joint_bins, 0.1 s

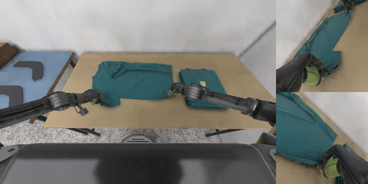R joints 54 64 -85 120 23 -58 72, 438 -246 33, 4 -1 -100, 100 5 4, 0, tips 17 43 122, 21 58 126, 5 57 125, -13 52 122, -28 54 109. L joints 39 82 -71 132 39 -34 36, 355 247 64, 6 -4 -100, -84 54 -7, 0, tips 16 -45 121, 22 -58 126, 4 -54 124, -12 -51 122, -27 -54 109. Torso joints 442. Base. Head 0 57. Camera 91 0 597, 54 0 -84, 0 -100 0

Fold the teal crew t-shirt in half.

129 128 129 129 131 127 126 0 128 128 128 128 128 128 128 128 128 128 128 128 128 128 128 130 129 131 131 129 124 132 0 128 128 128 128 128 128 128 128 128 128 128 128 128 128 128 128 128 128 128 128 128
